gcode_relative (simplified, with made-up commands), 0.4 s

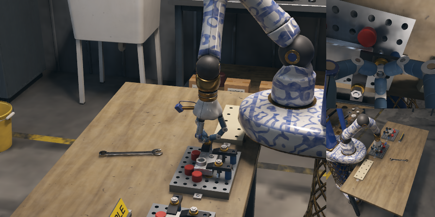R 308 201 82, 0 0 -100, -30 -96 0, 12, tips 0 -14 131, 12 7 131, -12 7 131. Base. Camera 10 1704 944, 25 -86 -44, -96 -27 -2

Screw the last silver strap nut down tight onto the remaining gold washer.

G91 G1 X0.1 Y-0.4 Z-4.1 A0.0 B0.0 C0.0 S0.0
